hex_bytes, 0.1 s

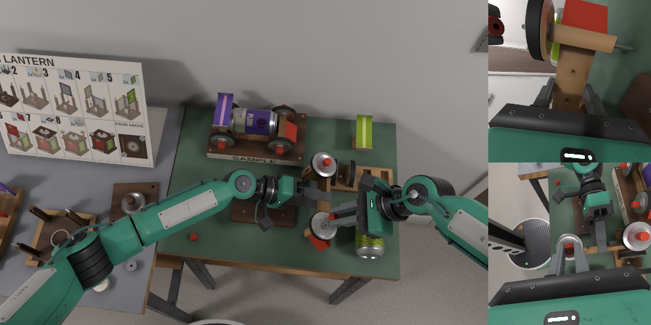R 161 882 275, -66 75 6, 8 -1 100, 17. L 144 987 350, 94 34 -8, -34 94 3, 51. Camera 1046, -4 91 42, 100 4 0

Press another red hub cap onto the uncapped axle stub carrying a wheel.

8027FD812800800800FFF8008007FF8008008009F8
